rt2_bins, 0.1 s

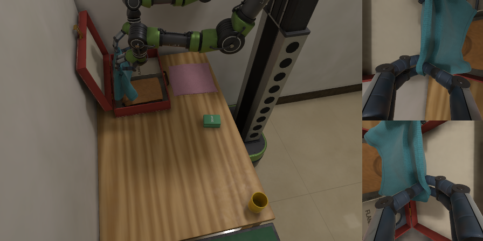R 668 -71 281, 65 32 -69, 72 0 69, 1, tips 0 -7 141, 12 10 145, -12 12 146. L 668 52 281, 65 -33 -68, -72 0 -69, 0, tips 0 7 141, 12 -10 145, -12 -10 145. Base. Camera 591 953 1050, -13 -58 -80, -98 21 1

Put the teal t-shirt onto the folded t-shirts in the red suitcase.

0 128 128 124 128 129 128 255 128 128 128 128 128 128 128 128 128 128 128 124 128 128 128 255 128 128 128 128 128 128 128 128 128 128 128 128
